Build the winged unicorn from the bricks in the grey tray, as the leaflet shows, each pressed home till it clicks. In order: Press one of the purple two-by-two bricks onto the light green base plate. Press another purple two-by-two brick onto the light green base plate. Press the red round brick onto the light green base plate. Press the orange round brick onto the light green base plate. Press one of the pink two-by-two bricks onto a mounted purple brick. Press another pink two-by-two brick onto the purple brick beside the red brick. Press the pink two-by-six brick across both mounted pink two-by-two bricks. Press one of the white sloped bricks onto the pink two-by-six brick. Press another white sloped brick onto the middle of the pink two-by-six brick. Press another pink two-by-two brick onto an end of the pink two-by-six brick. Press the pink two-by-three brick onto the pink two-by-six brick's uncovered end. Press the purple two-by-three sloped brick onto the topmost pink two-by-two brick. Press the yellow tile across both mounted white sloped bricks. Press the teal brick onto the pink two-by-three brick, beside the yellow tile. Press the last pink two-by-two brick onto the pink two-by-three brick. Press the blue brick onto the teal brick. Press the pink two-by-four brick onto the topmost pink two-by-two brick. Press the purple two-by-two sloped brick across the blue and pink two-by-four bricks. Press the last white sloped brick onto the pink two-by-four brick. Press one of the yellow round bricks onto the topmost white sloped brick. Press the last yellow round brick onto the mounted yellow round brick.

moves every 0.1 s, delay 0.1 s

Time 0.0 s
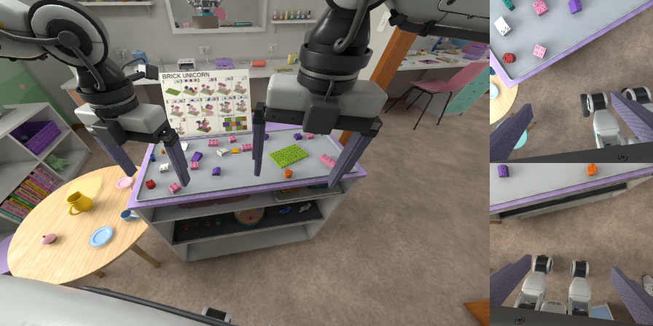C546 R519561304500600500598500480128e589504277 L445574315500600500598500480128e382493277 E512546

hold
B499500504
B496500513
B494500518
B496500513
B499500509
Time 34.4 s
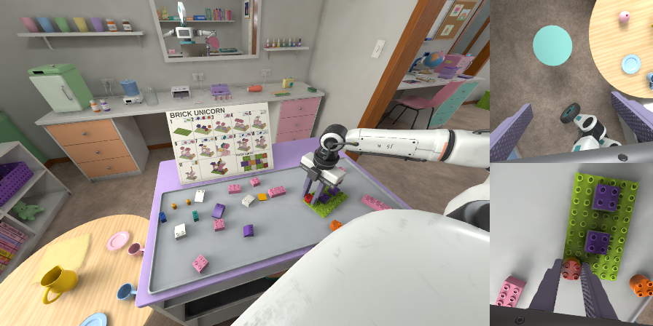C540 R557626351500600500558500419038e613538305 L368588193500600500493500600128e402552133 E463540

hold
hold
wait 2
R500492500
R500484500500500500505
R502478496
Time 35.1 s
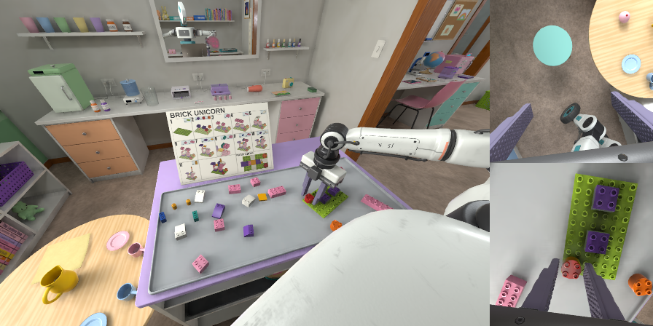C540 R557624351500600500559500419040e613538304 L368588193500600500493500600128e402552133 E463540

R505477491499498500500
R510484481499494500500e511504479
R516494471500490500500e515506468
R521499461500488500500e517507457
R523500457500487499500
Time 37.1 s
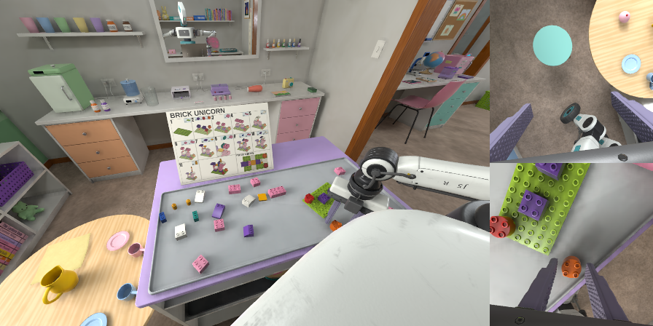C540 R571627324500600500579500439045e624540273 L368589193500600500493500600128e402552133 E463540

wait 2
R500500500500500500460
R500500500500500500460
R500500500500500500460
hold
R500500500500500500490
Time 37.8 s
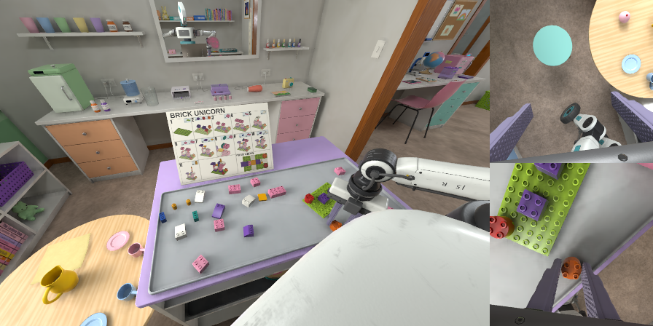C540 R571627324500600500579500439031e624540274 L368589193500600500493500600128e402552133 E463540

R500500500500500500490
R500500500500500500490
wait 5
R500492501500501500500
R499483503500502500500e499504499
R496477511500507500500e498504508
R492477520500512500500e497503519
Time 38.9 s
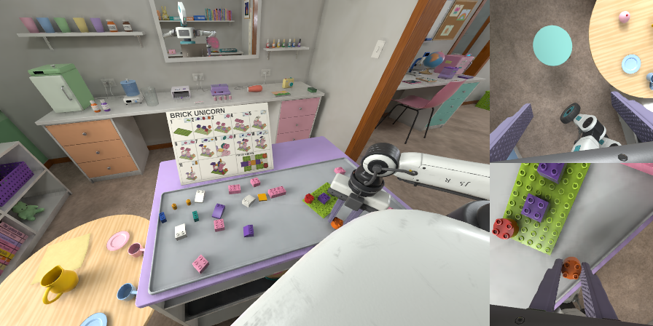C540 R570621326500600501576501435030e624541274 L368589193500600500493500600128e402552133 E463540

R490490526499515500500e494502530
R489504528500516500500e492501533
R492511521500512500500
R496510512501506500500
R499506504
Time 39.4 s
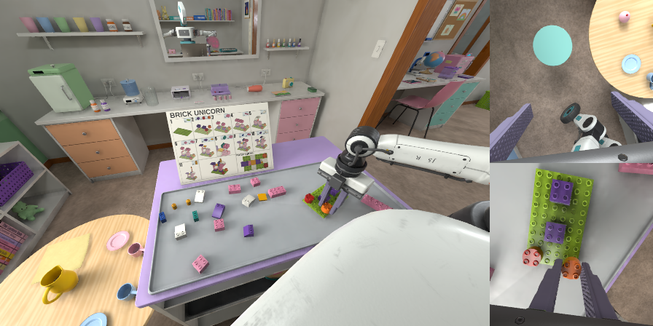C540 R566621337500600499560499420030e621541288 L368589193500600500493500600128e402552133 E463540

hold
R500500500500500500500
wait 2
R500502500500501500500
R500505500
R500505500
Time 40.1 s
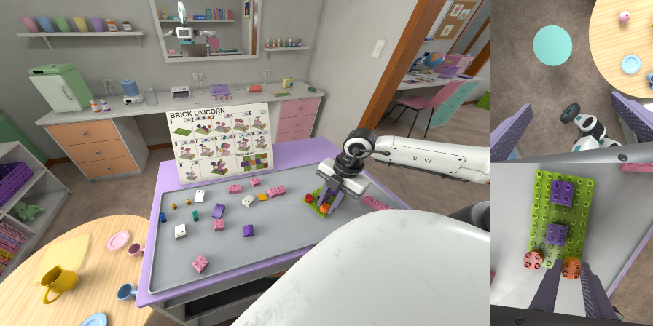C540 R566622338500600500559500419030e621541288 L368589193500600500493500600128e402552133 E463540

R500505500
R500504500
R500504500
R500505499
R501506499
